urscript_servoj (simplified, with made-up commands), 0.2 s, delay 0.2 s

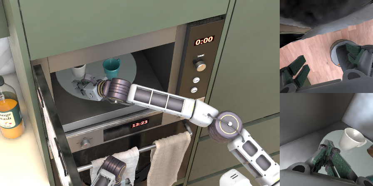R joints 112 -16 -93 42 -98 48 -146, 741 301 1398, 71 47 -53, 55 -83 0, 0. L joints 38 60 -47 123 68 -98 52, 449 257 993, 0 0 -100, 0 -100 0, 112. Torso joints 446. Camera -393 569 2807, 57 -27 -78, -37 -93 5
right: servoj([1.9599, -0.2774, -1.6273, 0.7263, -1.7041, 0.8403, -2.5417])
right: rq_move(255)
left: servoj([0.6657, 1.0513, -0.8266, 2.1489, 1.1833, -1.7131, 0.9078])
left: rq_move(0)
set_torso([0.446])

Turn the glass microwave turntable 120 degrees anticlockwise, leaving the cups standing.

right: servoj([2.0695, -0.1002, -1.7223, 1.1101, -1.8376, 0.9453, -2.1259])
left: servoj([0.6664, 1.0512, -0.8261, 2.1475, 1.1842, -1.7136, 0.9068])
